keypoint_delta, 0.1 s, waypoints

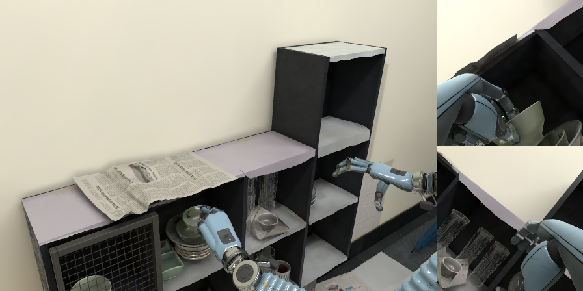R 431 581 981, -35 90 26, -72 -43 54, 108, tips 17 10 120, 25 170 118, 7 171 118, -11 171 113, -28 167 91. L -22 618 842, -32 73 61, 33 69 -65, 0, tips 15 -81 125, 25 -95 127, 6 -96 127, -10 -65 58, -22 -63 51. Camera 1091, 0 40 92, 100 -1 0

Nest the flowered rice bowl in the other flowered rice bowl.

R500499499500501501500501500t500499499i500500500m500500500r500500500l500500500 L495498508500499501500499501t503484493i498511496m500510495r500499500l500501500
